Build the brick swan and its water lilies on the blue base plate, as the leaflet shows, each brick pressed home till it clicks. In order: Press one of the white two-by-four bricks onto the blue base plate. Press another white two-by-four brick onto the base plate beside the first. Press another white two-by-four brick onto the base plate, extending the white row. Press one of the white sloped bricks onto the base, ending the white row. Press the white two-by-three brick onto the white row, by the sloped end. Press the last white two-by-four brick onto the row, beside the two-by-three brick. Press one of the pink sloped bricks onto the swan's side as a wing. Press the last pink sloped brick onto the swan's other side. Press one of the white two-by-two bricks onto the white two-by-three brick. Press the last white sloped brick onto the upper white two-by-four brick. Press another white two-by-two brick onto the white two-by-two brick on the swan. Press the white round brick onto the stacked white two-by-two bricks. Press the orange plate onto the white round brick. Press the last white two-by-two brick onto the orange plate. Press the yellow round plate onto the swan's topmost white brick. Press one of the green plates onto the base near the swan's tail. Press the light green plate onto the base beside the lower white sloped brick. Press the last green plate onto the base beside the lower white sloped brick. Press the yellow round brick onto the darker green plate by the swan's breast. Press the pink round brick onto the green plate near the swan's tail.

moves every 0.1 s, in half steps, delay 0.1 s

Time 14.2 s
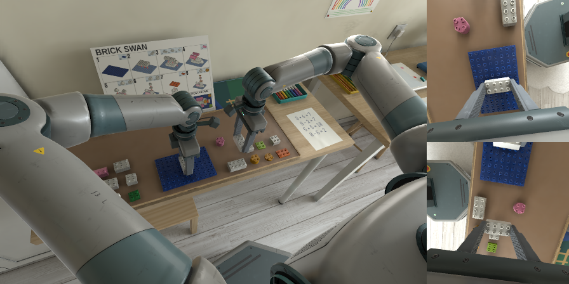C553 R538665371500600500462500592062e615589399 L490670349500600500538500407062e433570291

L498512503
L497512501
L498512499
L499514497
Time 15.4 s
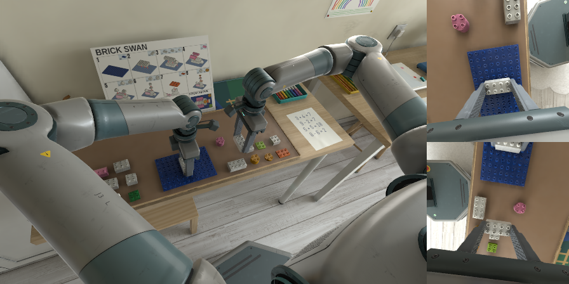C553 R538665371500600500462500592062e616589399 L490674350500600501538501407062e433573292

hold
hold
hold
hold
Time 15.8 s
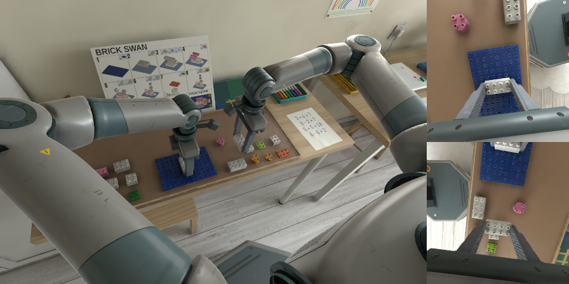C553 R538665371500600500462500592062e615589399 L490674350500600500538500407062e433573292

hold
hold
hold
hold
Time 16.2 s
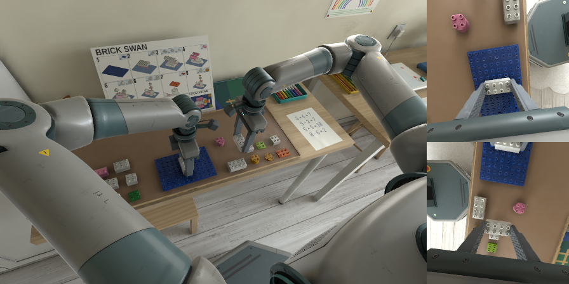C553 R538665371500600500462500592062e615589399 L490674350500600500538500407062e433573292

L499500497500500500510
hold
hold
L496496495500498500500
